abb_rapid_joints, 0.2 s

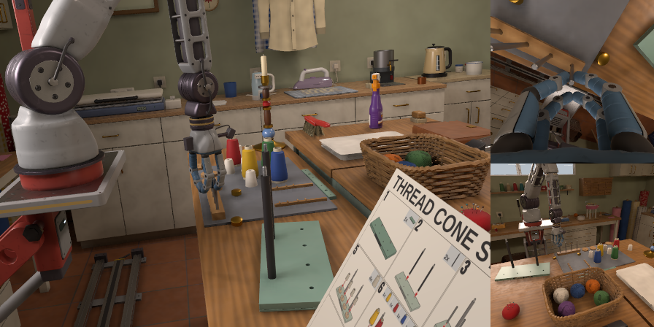R joints -28 36 141 0 2 89, 516 158 98, 0 0 -100, 47 -88 0, 3, tips 18 -10 147, 18 9 147, -18 6 146, -18 -5 146. Torso joints 523. Base. Camera 487 -947 458, 11 96 -27, 99 -14 -8
MoveAbsJ [-27.6,36.0,141.4,0.4,2.4,89.3], vmax, fine, tool0;
g_MoveTo 3.3;
Set_thumb [18.3,-10.0,146.6];
Set_index [18.4,9.3,146.5];
Set_middle [-18.4,6.4,145.7];
Set_ring [-18.4,-5.3,145.9];
Set_torso [523.4];
Set_base [0.0,0.0,0.0];

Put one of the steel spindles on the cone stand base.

MoveAbsJ [-27.6,32.3,141.8,0.2,5.7,89.5], vmax, fine, tool0;
g_MoveTo 0.0;
Set_thumb [18.3,-3.0,143.8];
Set_index [18.4,-1.2,142.1];
Set_middle [-18.4,-1.6,141.9];
Set_ring [-18.4,3.5,142.1];
